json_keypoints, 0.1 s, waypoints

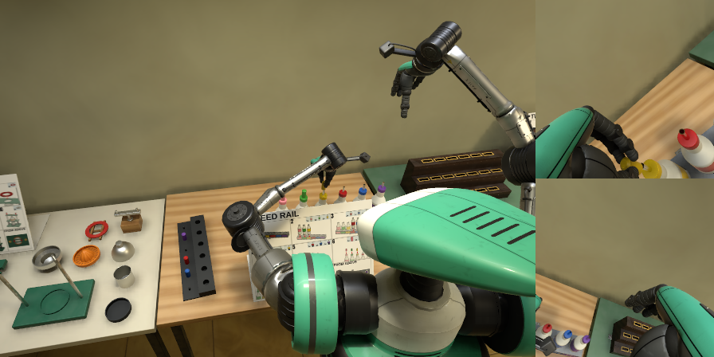R 496 -58 606, 0 0 -100, 100 -9 0, 96, tips 15 -12 123, 21 106 124, 4 106 125, -13 107 122, -28 104 102. L 575 94 249, 0 0 -100, -100 -8 0, 6, tips 15 -33 124, 23 -51 124, 5 -57 125, -10 -43 56, -22 -42 51. Base. Camera -322 283 1049, 75 1 -66, 1 -100 0
{"right": {"points": [497.0, -57.3, 725.7, 438.6, -52.5, 605.9, 554.2, -62.6, 605.5], "thumb": [14.9, -12.0, 123.1], "index": [21.1, 105.6, 124.2], "middle": [3.9, 106.3, 125.3], "ring": [-12.5, 106.7, 121.6], "little": [-28.1, 104.4, 102.2]}, "left": {"points": [575.1, 93.8, 369.4, 562.1, 92.6, 249.4, 587.8, 94.7, 249.4], "thumb": [14.7, -33.5, 123.9], "index": [23.4, -51.2, 124.3], "middle": [4.9, -57.3, 124.7], "ring": [-9.7, -43.3, 55.7], "little": [-21.9, -42.1, 50.8]}, "base": [0.0, 0.0, 0.000]}

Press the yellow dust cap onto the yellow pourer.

{"right": {"points": [497.2, -57.0, 726.0, 439.1, -52.9, 606.1, 554.8, -62.0, 605.9]}, "left": {"points": [576.5, 95.9, 369.0, 566.1, 94.5, 249.0, 586.1, 96.1, 248.9], "thumb": [13.7, -44.8, 120.7], "index": [23.0, -50.0, 123.8], "middle": [5.2, -46.6, 120.1], "ring": [-9.9, -43.5, 55.6], "little": [-21.3, -41.3, 51.3]}, "base": [0.0, 0.7, 0.000]}
